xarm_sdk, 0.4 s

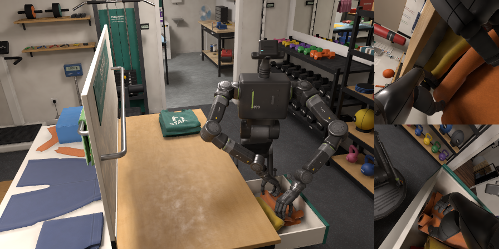R 356 21 715, 13 -11 -99, -24 96 -14, 43, tips 15 18 125, 21 76 125, 4 76 125, -12 76 121, -28 78 109. L 535 77 717, 34 6 -94, -35 93 -6, 40, tips 15 -19 125, 21 -74 126, 4 -74 125, -13 -75 122, -28 -76 109. Base. Camera 1753 -269 1837, -89 -10 -44, -10 99 -3
right.set_servo_cartesian([355.7, 21.2, 714.7, -172.0, 5.7, -165.1])
right.set_gripper_position(377)
right.move_thumb(15.0, 18.1, 124.5)
right.move_index(20.9, 75.5, 125.3)
right.move_middle(3.9, 75.7, 125.3)
right.move_ring(-12.4, 75.9, 121.2)
right.move_little(-27.6, 77.7, 108.8)
left.set_servo_cartesian([534.5, 77.3, 717.1, -176.2, 19.9, -158.2])
left.set_gripper_position(355)
left.move_thumb(15.4, -19.3, 124.7)
left.move_index(20.7, -74.5, 125.6)
left.move_middle(4.0, -74.5, 124.8)
left.move_ring(-13.0, -75.3, 121.6)
left.move_little(-27.8, -76.4, 109.1)
base.move(0.0, 0.0, 0.0)

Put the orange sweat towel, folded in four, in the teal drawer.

right.set_servo_cartesian([355.2, 20.8, 716.1, -172.0, 5.7, -165.1])
right.set_gripper_position(376)
right.move_thumb(15.1, 18.2, 124.5)
right.move_index(21.0, 75.8, 125.4)
right.move_middle(3.9, 75.5, 125.3)
right.move_little(-27.8, 77.4, 109.1)
left.set_servo_cartesian([535.2, 78.4, 720.1, -176.2, 19.9, -158.2])
left.set_gripper_position(356)
left.move_thumb(15.1, -18.7, 124.4)
left.move_index(20.7, -74.8, 125.5)
left.move_middle(4.0, -74.8, 124.9)
left.move_ring(-13.2, -74.9, 121.7)
left.move_little(-28.1, -76.0, 109.3)
base.move(0.0, 0.1, 0.0)
